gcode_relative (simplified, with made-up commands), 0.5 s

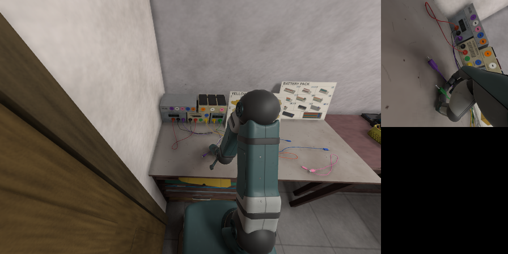R 473 24 -2, 17 -29 -94, 89 46 2, 2, tips 17 33 106, 18 58 107, 7 43 74. Base. Camera 19 176 757, 68 3 -74, 4 -100 0

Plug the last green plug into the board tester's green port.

G91 G1 X0.3 Y-0.3 Z0.3 A0.3 B0.2 C-0.5 S0.3
M100 (thumb) 1.0 5.2 -2.9
M100 (index) 1.6 -4.8 -2.5
M100 (middle) 0.1 0.1 -5.5
